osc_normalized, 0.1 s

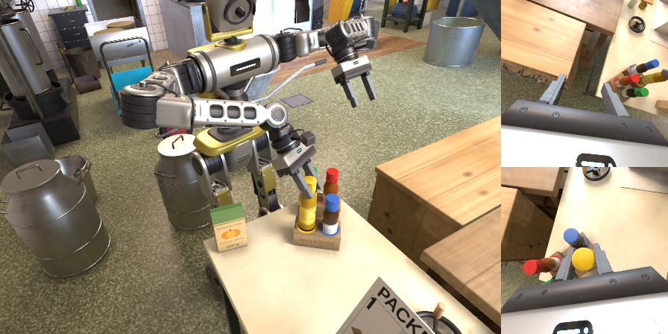R 510 -111 186, 56 14 -82, 23 -97 0, 32. L 411 209 292, 61 -5 -79, -9 -100 0, 66. Base. Camera 898 -568 696, -66 47 -59, 61 79 -7

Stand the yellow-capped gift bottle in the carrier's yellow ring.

[0.001, -0.005, -0.050, 0.000, 0.000, 0.000, 1.00, 0.000, 0.000, 0.000, 0.000, 0.000, 0.000, -0.21, 0.000, 0.000, 0.000]
